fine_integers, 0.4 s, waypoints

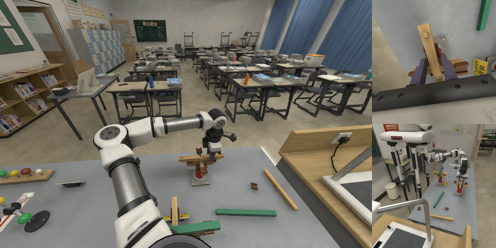R 646 -175 187, 0 0 -100, -100 1 0, 32. Base. Camera 257 -10 683, 80 -9 -59, -11 -99 0
64641,-17491,18732,22068,-22342,14,3213,0,0,0

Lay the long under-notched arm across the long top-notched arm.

64385,-18047,23407,20982,-23356,19,4013,-3,-3,0
